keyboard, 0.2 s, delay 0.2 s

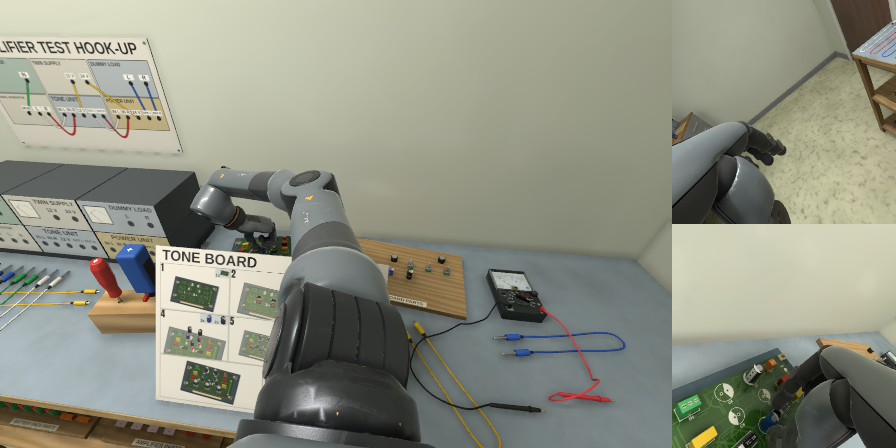R -215 563 677, 2 100 5, 89 -4 45, 7, tips 16 30 123, 25 63 125, 6 44 74, -13 40 66. L -531 225 -267, 0 100 0, 99 0 -12, 96, tips 17 13 122, 29 -106 123, 6 -107 125, -18 -107 121. Base. Head -83 35. Camera 608, 0 58 81, 100 0 0

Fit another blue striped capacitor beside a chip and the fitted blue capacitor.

R> d37 r7 s9 e7 x1
